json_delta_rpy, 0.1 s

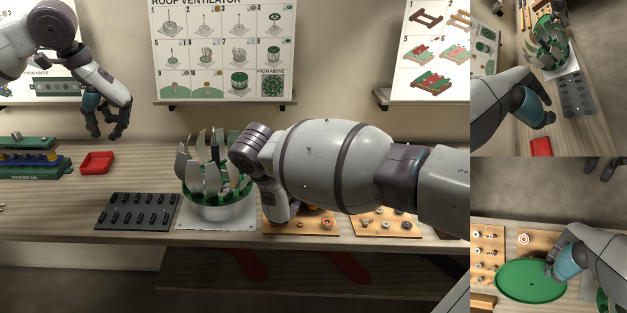R 798 -145 47, 85 -18 -50, -51 -3 -86, 0, tips 21 47 152, 25 68 154, 9 54 88. L 657 306 224, -14 33 -93, -61 72 34, 6, tips 22 -40 153, 24 -77 155, 9 -55 93. Base. Camera 196 -264 574, 75 36 -55, 41 -91 -3

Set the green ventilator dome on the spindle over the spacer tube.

{"right": {"middle": {"middle_x": 0.0, "middle_y": 0.2, "middle_z": -1.2}}}
